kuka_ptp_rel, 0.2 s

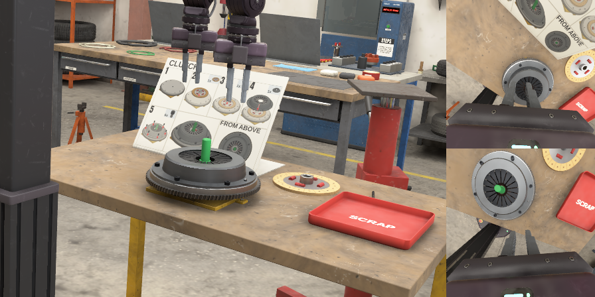R joints 100 51 -124 126 -65 -9 -48, 347 -205 1063, -1 0 -100, 47 -88 0, 20. L joints 96 8 -117 86 -64 8 25, 468 2 1065, -1 0 -100, 58 -81 -1, 20. Torso joints 945. Base. Camera -870 -909 1296, 83 50 -24, 53 -84 9

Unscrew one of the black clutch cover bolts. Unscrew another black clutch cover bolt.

R: PTP_REL {A1 0.41, A2 0.84, A3 -0.23, A4 1.01, A5 0.24, A6 -0.47, A7 -4.06}
L: PTP_REL {A1 0.22, A2 -0.70, A3 -0.39, A4 -0.85, A5 0.21, A6 0.41, A7 -2.37}
